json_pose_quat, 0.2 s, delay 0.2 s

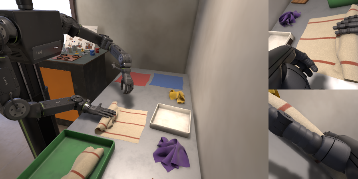R 420 -1 792, 54 -1 -84, 84 1 54, 81, tips 102 1 27, 22 120 82, 4 129 86, -15 120 84, -32 104 71. L 478 163 912, -26 0 -97, -69 70 19, 33, tips 13 -16 104, 18 -62 105, 3 -62 105, -11 -62 102, -23 -64 91. Base. Camera 755 -643 1383, -22 85 -48, 97 26 3
{"right": {"position": [0.420, -0.001, 0.792], "rotation": [0.202, 0.677, 0.680, 0.197], "gripper": 0.081, "thumb": [0.102, 0.001, 0.027], "index": [0.022, 0.120, 0.082], "middle": [0.004, 0.129, 0.086], "ring": [-0.015, 0.120, 0.084], "little": [-0.032, 0.104, 0.071]}, "left": {"position": [0.478, 0.163, 0.912], "rotation": [0.121, 0.384, -0.914, -0.052], "gripper": 0.033, "thumb": [0.013, -0.016, 0.104], "index": [0.018, -0.062, 0.105], "middle": [0.003, -0.062, 0.105], "ring": [-0.011, -0.062, 0.102], "little": [-0.023, -0.064, 0.091]}, "base": [0.000, 0.000, 0.000]}

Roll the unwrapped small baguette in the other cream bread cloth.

{"right": {"position": [0.432, -0.001, 0.790], "rotation": [0.186, 0.682, 0.683, 0.184], "thumb": [0.102, 0.000, 0.026], "index": [0.022, 0.119, 0.083], "middle": [0.004, 0.128, 0.087], "little": [-0.032, 0.103, 0.072]}, "left": {"position": [0.479, 0.163, 0.912], "thumb": [0.013, -0.017, 0.104], "ring": [-0.010, -0.062, 0.102]}}
